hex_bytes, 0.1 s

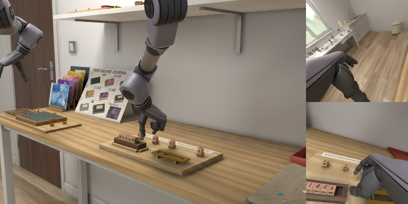R -11 318 1165, -16 95 25, 86 1 50, 20, tips 15 22 124, 22 69 125, 5 43 74, -11 40 66, -27 38 59. L -620 149 1422, -2 99 16, 96 -2 27, 96, tips 15 12 123, 26 -105 124, 5 -106 125, -16 -106 122, -40 -102 103. Camera 406, 0 17 99, 100 0 0

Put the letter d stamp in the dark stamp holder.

71E8AE7B58068007F2D12800800800800800800800800800800800800800800800800800800800800800000800800800800800800800800800800800800800800800
